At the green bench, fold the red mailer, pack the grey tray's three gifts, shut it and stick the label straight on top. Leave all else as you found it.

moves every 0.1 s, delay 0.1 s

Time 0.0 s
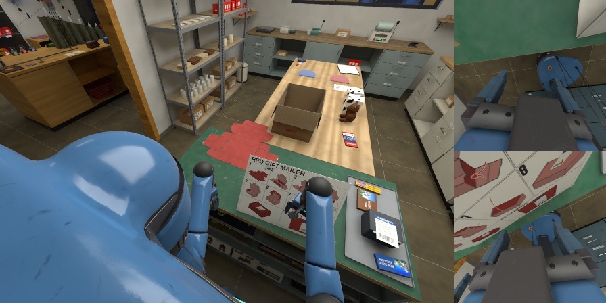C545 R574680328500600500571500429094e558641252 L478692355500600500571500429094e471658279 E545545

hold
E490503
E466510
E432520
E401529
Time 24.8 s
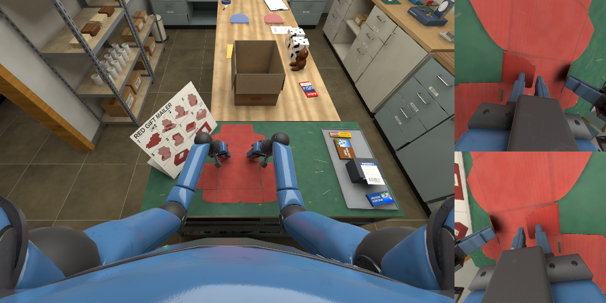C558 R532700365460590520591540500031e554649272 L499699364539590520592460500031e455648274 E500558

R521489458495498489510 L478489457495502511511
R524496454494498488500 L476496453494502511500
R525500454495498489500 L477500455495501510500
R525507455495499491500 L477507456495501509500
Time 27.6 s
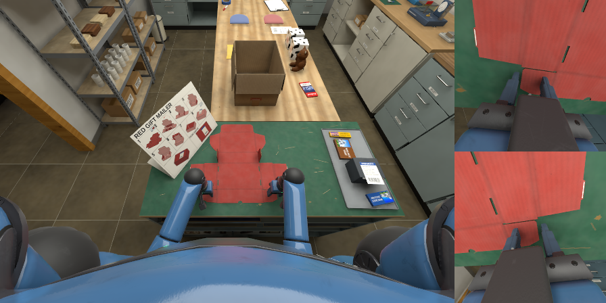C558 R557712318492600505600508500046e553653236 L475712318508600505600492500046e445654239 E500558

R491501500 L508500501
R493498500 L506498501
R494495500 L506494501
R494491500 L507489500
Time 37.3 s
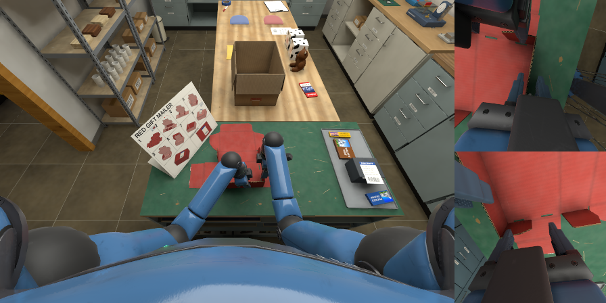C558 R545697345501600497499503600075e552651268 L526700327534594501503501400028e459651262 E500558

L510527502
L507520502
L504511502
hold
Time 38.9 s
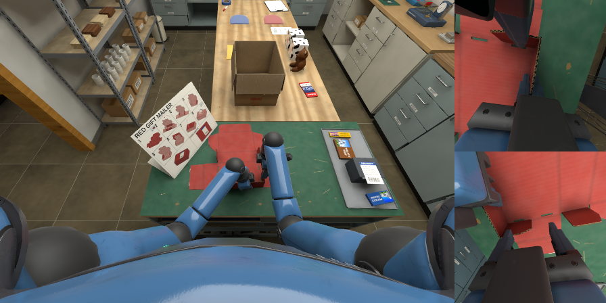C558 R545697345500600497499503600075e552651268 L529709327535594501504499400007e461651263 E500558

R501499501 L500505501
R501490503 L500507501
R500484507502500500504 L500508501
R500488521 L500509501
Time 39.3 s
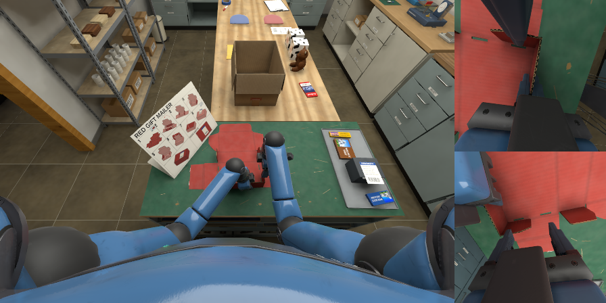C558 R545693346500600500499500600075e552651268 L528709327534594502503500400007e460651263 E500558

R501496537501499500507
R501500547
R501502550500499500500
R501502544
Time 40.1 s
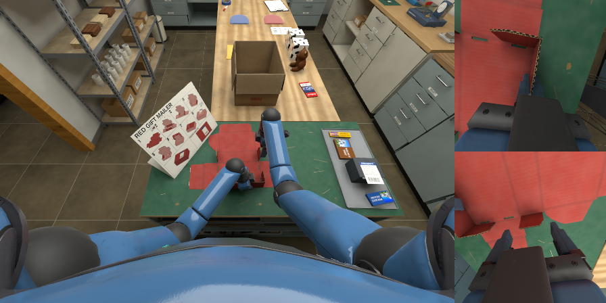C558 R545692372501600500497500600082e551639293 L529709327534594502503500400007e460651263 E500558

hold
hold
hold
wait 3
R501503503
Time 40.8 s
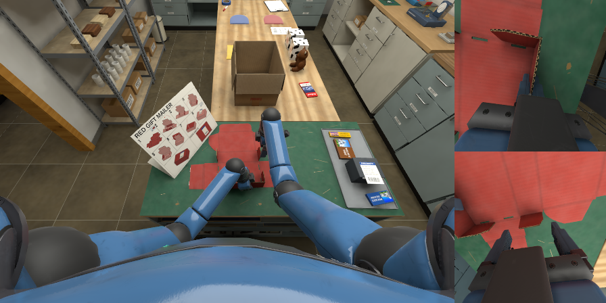C558 R545692372501600500497500600085e551639293 L529709327534594502503500400007e460651263 E500558

R501504504
hold
hold
R500508502
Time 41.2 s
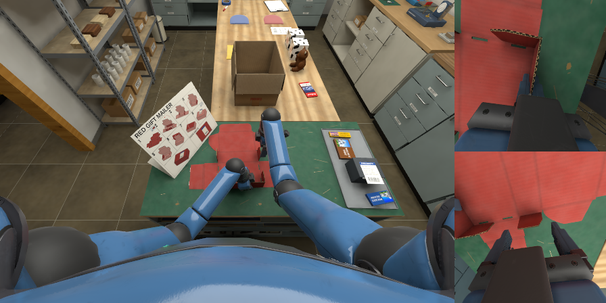C558 R545692373501600500497500600085e551639294 L529709327534594502503500400007e460651263 E500558

R500516501500499501500
R499521501
R499524501
R499523501500499500500
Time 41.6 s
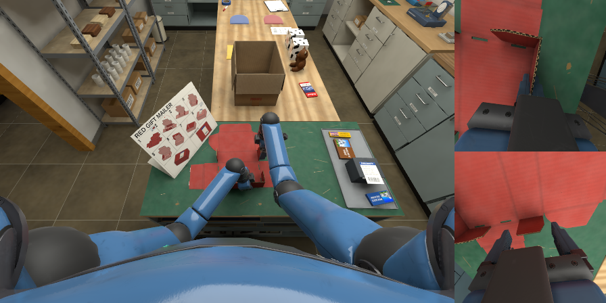C558 R545701373500600500497500600085e551639294 L529709327534594502503500400007e460651263 E500558

R500518501
R500511497
R501505494
R501503492
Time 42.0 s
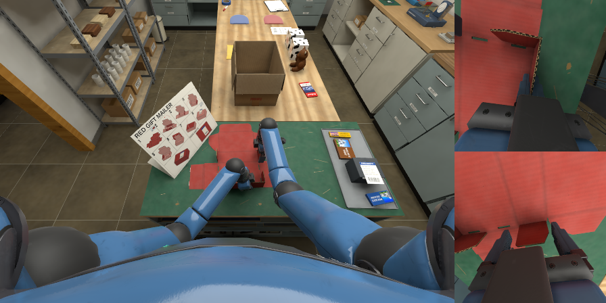C558 R545706371500600500496500600085e551640292 L529709327534594502503500400007e460651263 E500558

R501502493
R501501492
R501498491
R502495489
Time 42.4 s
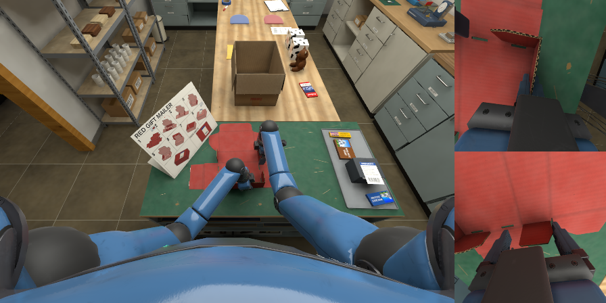C558 R545704369500600502496498600087e551642288 L529709327535594501503500400007e461651262 E500558

R502493486
R501493484
R501494482
R501496481
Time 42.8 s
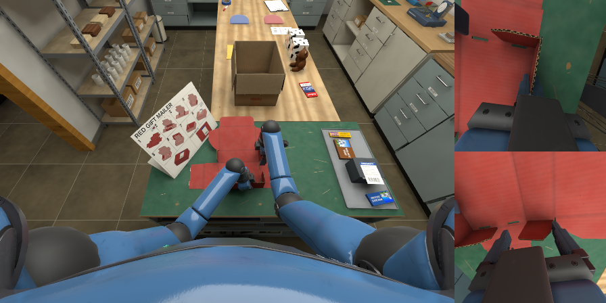C558 R545699364500600503496497600087e551645283 L529709327535594501503500400007e461651263 E500558

R501497480
R501499478
R501502478496500500496
R501505480
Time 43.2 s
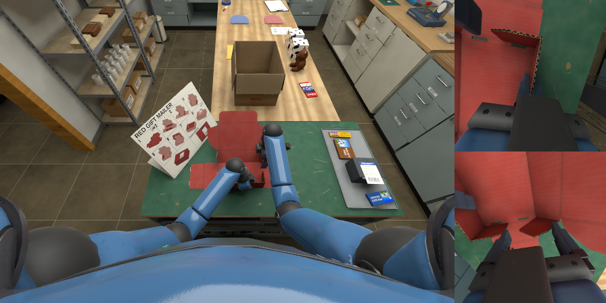C558 R545696358500600504496496600086e552648277 L529709327535594501503500400007e461651263 E500558

R501507484
R501508490
hold
hold
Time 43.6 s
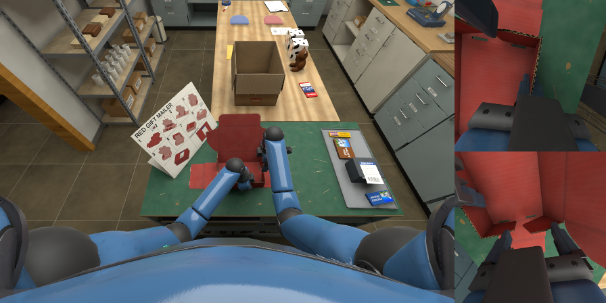C558 R545695354500600504496496600084e552649274 L529709327535594501503501400007e461651263 E500558

hold
hold
R501509494
R501509491496501500497
R501510488
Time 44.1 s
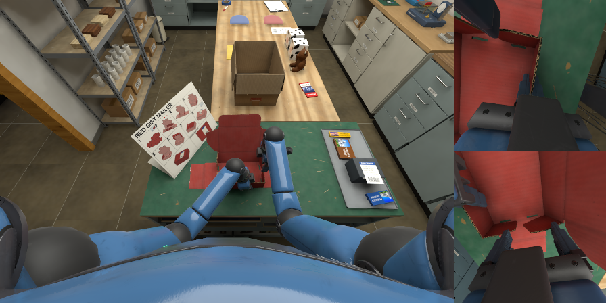C558 R545695353500600504496496600083e552649272 L529709327535594501503500400007e461651263 E500558

R501511486496501500496
R501513487
R501514488
R501514489
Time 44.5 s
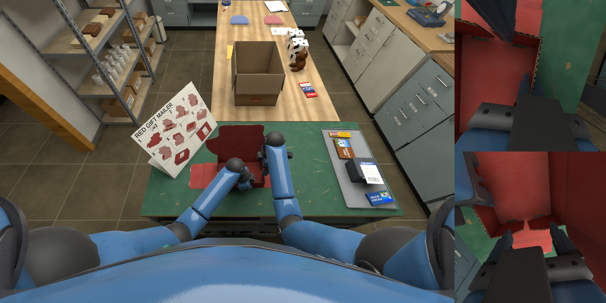C558 R545696349499600504497496600077e553651268 L529709327535594501503501400007e461651263 E500558

R501516487
hold
R501516488496500500503
hold
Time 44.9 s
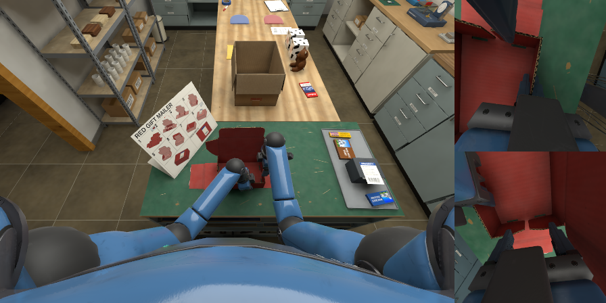C558 R545696348500600503497497600075e553651268 L529709327535594501503501400007e461651263 E500558

hold
hold
hold
hold
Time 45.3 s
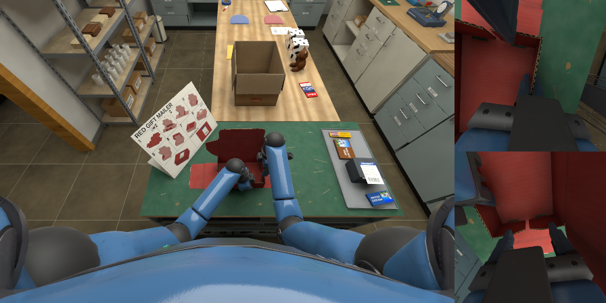C558 R545697347500600502497498600074e553651268 L529709327535594502503501400007e461651263 E500558

hold
R501515495 L500508503499500501510
R501514499 L500508503499500501521
R501514499
L501508503
hold
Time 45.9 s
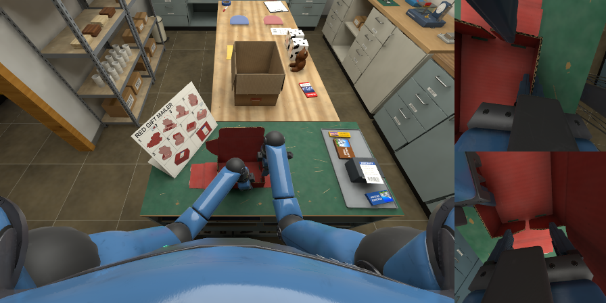C558 R545696349500600502497498600076e553651269 L529710327534594501503501400011e461651264 E500558

hold
hold
R501514498497500499493 L500499501
L496488502
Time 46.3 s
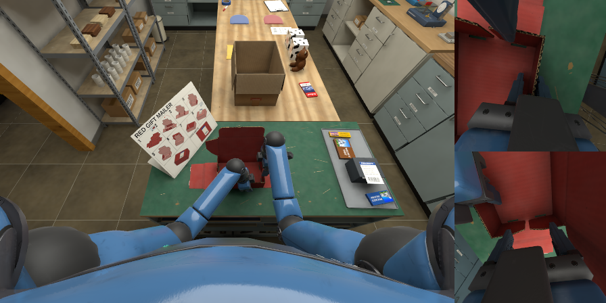C558 R545696348500600502497498600077e552651269 L529711327534594501503500400028e461651264 E500558

L491475502
L487464502
L483459503500498500503
L474466506498491501500
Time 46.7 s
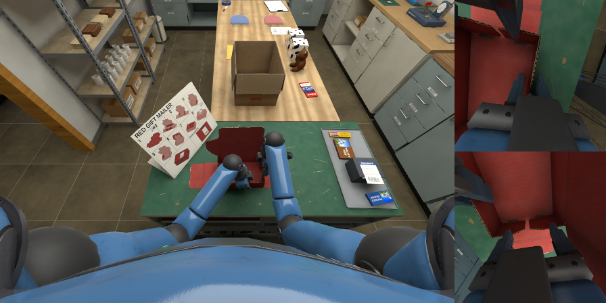C558 R545696348500600502497498600077e552651269 L524698327534594502503501400028e458652261 E500558

L465479510495483502506
L458492515493475503500
L452501518492469504503
R501513500 L450504518492466505500
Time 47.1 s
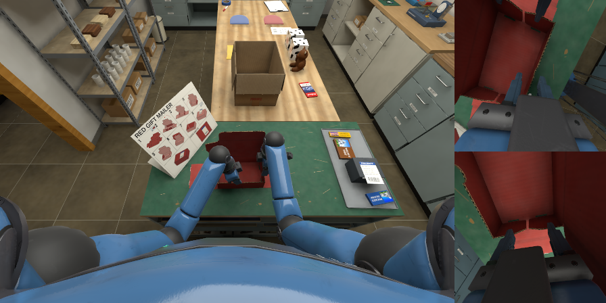C558 R545697348500600502497498600069e552651269 L507690331530595505533494406037e454652260 E500558

L450503518492466505504
L449503518492466505500
L450504518492467505504
L451505518492467505500
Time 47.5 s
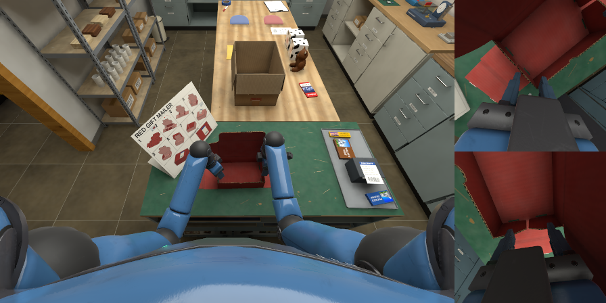C558 R545697348500600501497499600069e552651269 L485691338521598506576488436045e451652261 E500558

L452508516492467505500
L456518512493468505500
L461528507493471504500
L470529504494476503500
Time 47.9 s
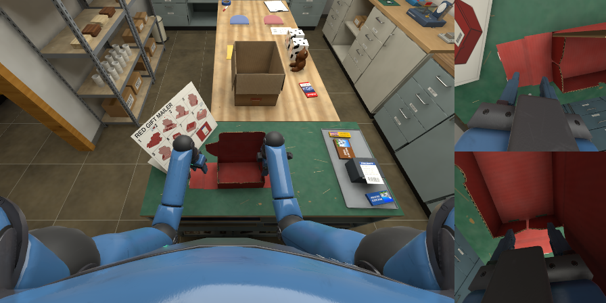C558 R545697348500600501497499600069e552651269 L464696343512599503597489480045e448652264 E500558

L479527503496482503500
L489523503498490502500
L497520502
L501518502500500501500
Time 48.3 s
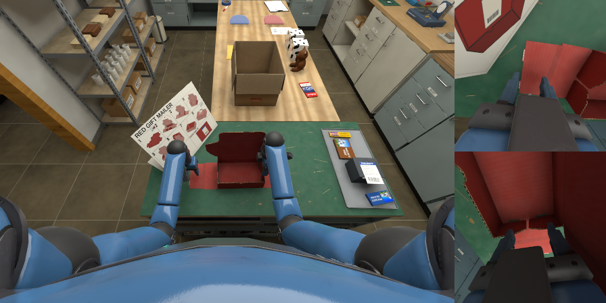C558 R545697348500600501497499600069e552651269 L456707343509600500600491503045e448652264 E500558

L502517502
L506510503
L510502503
L508496503
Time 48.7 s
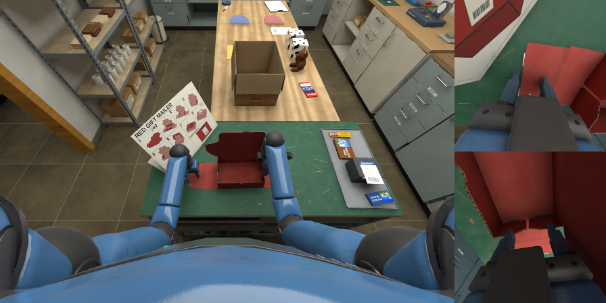C558 R545697348500600501497499600069e552651269 L458712343509600501600491503045e448652264 E500558

L506491502
L507486502
L510481503500500498490
L514478503500500494500
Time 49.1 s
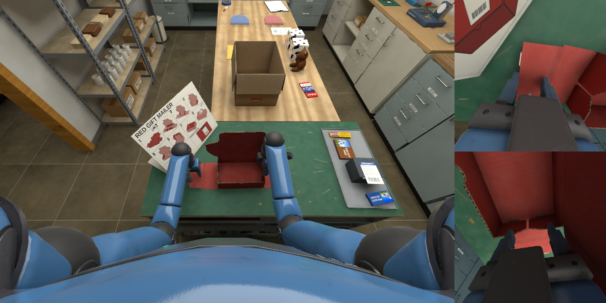C558 R546697348501600501497499600069e553651269 L459707343508600501600492503047e449652264 E500558

L519476503500500489474
L528479503500501483500
L538488504500501478483
L541502504500500478500
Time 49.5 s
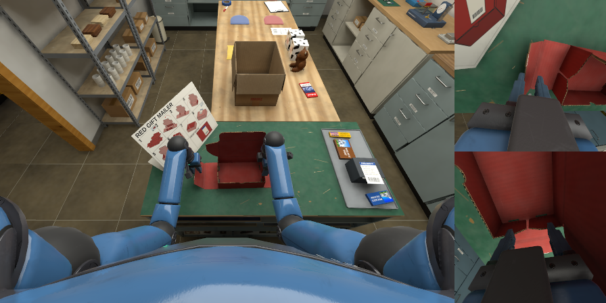C558 R546697348501600502497498600069e553651270 L468696344526597501597474503016e448652266 E500558

R501513500498500501500 L538514504500500481500
L528524503500500488500
L518528503
L510525502501500498500
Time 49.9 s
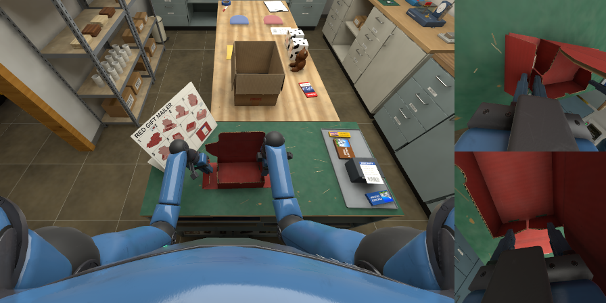C558 R545697348500600501497499600069e553651269 L481702344546589501589454503015e448652264 E500558

L504518502501500500503
L500499502500500503500
L496478502499500505510
L491465502499500507500
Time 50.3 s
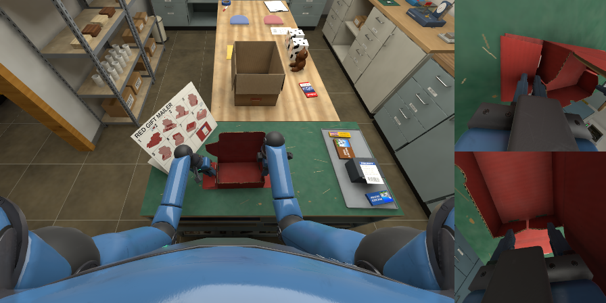C558 R545697348500600501497499600069e553651269 L482704344544590502590456502015e449652264 E500558

L483463502500500510512
L467476502499500511500
L453491502499500512506
L453499502499500511500
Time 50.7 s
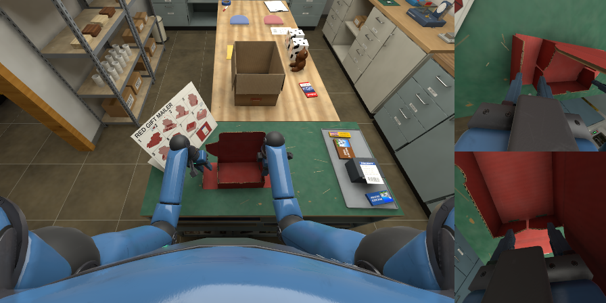C558 R545697348500600501497499600069e552651269 L470692344531595501595469503039e447652265 E500558

L462501501499500508500
L478501501499500505500
hold
L500501503
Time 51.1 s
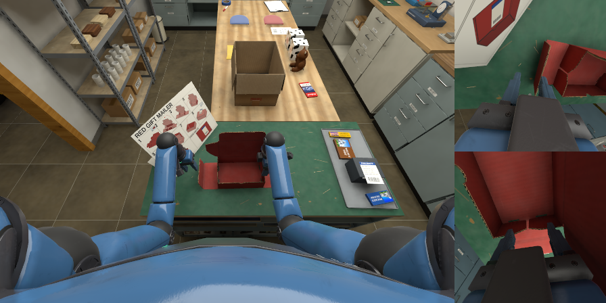C558 R546697348500600501497499600069e553651269 L457692343521598501598479503040e447652265 E500558

hold
hold
hold
L501501503
L502502505
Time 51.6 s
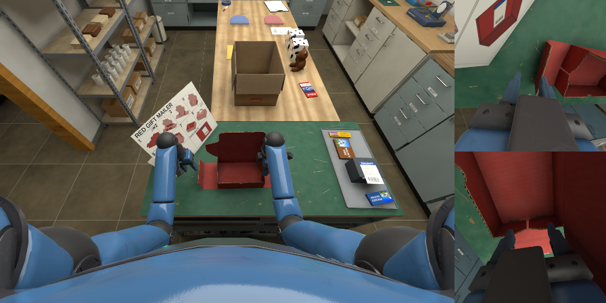C558 R545697348500600501497499600069e553651269 L457692343521598501598479503040e446651265 E500558

hold
hold
hold
L501511502
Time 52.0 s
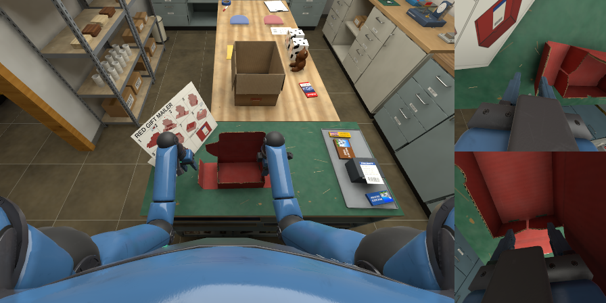C558 R545697348500600501497499600069e553651269 L457692344521598501598479503040e446651266 E500558

L503520502
L507525502
L513526503
L521525503
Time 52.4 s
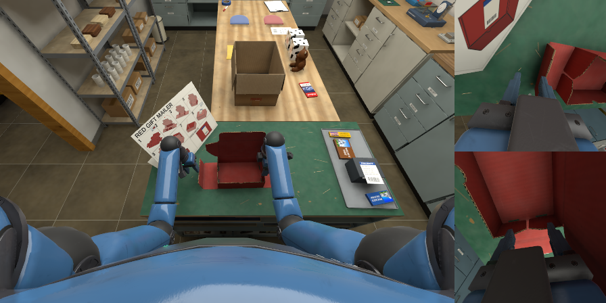C558 R545697348500600502497498600069e553651270 L460700344522598501598478503040e447652266 E500558

L528526504
L525517504
L518516502
L512514502
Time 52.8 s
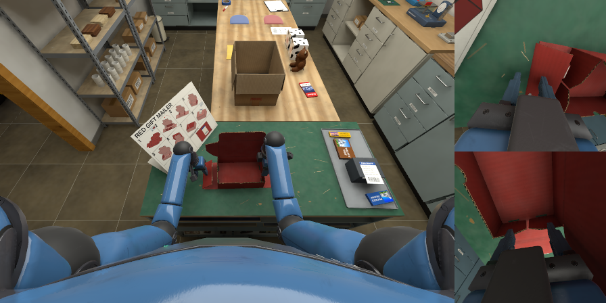C558 R545697348500600501497499600069e553651269 L470709344521598501598479503039e449652265 E500558

L509510502
L508506503
L508503503
L508502502
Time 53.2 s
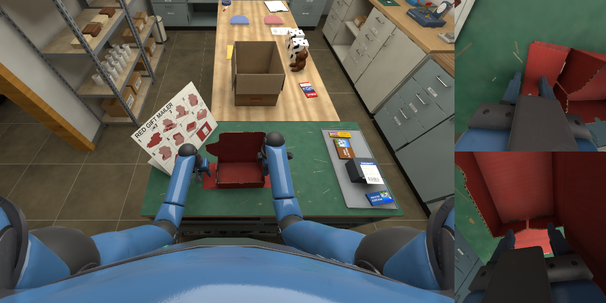C558 R546697348500600501497498600069e553651269 L473711344521598501598479503039e450651266 E500558

L508501502500500499500
L506496502501500495500
L505490502503499489500
L506483502505498483500
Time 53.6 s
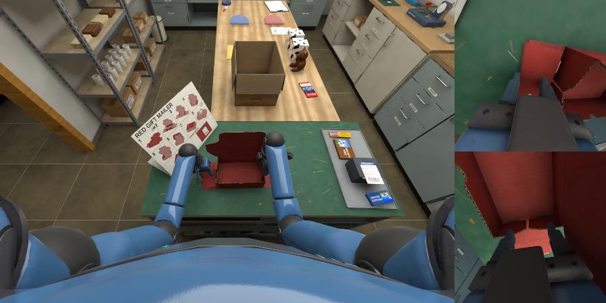C558 R546697348500600501497499600069e553651269 L475709344528596503596472503042e449652264 E500558

L508479503506498480500
L511478503505498480500
L514479503505497482500
L517483503504498489500
